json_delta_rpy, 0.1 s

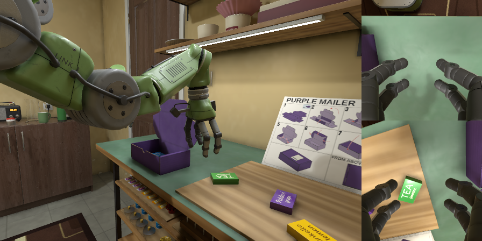R 482 -97 960, 15 0 -99, 23 97 4, 71, tips 19 -44 147, 18 44 147, -18 44 147, -18 -44 147. L 452 412 952, 0 -21 -98, 0 98 -21, 42, tips 19 29 146, 18 -29 146, -18 -28 146, -18 29 147. Base. Camera 46 -523 1136, 62 77 -16, 78 -63 1

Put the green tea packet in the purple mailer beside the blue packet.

{"right": {"position": {"x": 9.7, "y": -8.4, "z": -0.6}, "rotation": {"roll": 0.6, "pitch": 0.5, "yaw": -4.2}, "grip": 0.57}}
